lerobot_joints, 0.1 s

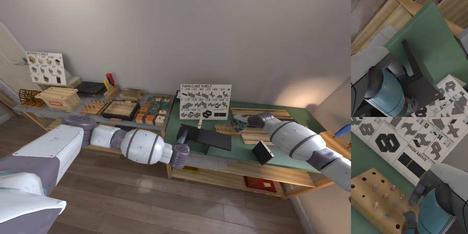R joints 57 49 -61 79 60 -39 6, 786 -338 50, 5 2 -100, 93 36 5, 4, tips 24 41 133, 27 75 135, 9 55 93. L joints 70 36 -104 119 -4 -74 -84, 605 23 125, 98 -18 0, 0 1 100, 10, tips 22 -40 153, 30 -71 155, 6 -71 153. Torso joints 553. Base. Camera 130 14 755, 70 12 -71, 17 -99 0
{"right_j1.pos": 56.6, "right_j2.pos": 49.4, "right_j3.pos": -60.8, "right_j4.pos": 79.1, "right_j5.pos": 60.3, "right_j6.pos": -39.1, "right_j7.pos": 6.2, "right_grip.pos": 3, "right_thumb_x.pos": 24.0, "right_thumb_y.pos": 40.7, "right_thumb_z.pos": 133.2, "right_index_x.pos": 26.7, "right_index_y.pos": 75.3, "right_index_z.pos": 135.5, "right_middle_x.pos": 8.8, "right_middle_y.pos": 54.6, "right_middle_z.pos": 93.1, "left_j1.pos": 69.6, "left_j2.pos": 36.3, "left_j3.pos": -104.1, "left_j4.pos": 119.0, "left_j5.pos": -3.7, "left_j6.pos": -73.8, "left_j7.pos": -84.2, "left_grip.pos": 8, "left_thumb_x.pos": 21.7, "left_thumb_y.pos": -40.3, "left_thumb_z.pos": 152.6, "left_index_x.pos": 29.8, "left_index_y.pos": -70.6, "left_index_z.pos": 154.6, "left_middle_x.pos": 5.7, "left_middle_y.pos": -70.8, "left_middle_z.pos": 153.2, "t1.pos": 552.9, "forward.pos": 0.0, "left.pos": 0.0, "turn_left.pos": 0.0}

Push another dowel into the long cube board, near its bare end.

{"right_j1.pos": 55.9, "right_j2.pos": 48.7, "right_j3.pos": -60.9, "right_j4.pos": 77.8, "right_j5.pos": 60.0, "right_j6.pos": -38.0, "right_j7.pos": 5.6, "right_grip.pos": 3, "right_thumb_x.pos": 24.0, "right_thumb_y.pos": 40.8, "right_thumb_z.pos": 133.2, "right_index_x.pos": 26.6, "right_index_y.pos": 75.6, "right_index_z.pos": 134.9, "right_middle_x.pos": 8.8, "right_middle_y.pos": 54.6, "right_middle_z.pos": 93.2, "left_j1.pos": 69.6, "left_j2.pos": 36.3, "left_j3.pos": -104.1, "left_j4.pos": 119.0, "left_j5.pos": -3.8, "left_j6.pos": -73.8, "left_j7.pos": -84.1, "left_grip.pos": 0, "left_thumb_x.pos": 21.8, "left_thumb_y.pos": -55.5, "left_thumb_z.pos": 147.7, "left_index_x.pos": 29.1, "left_index_y.pos": -62.9, "left_index_z.pos": 152.3, "left_middle_x.pos": 6.2, "left_middle_y.pos": -64.0, "left_middle_z.pos": 150.2, "t1.pos": 552.9, "forward.pos": 0.1, "left.pos": -0.1, "turn_left.pos": 0.0}
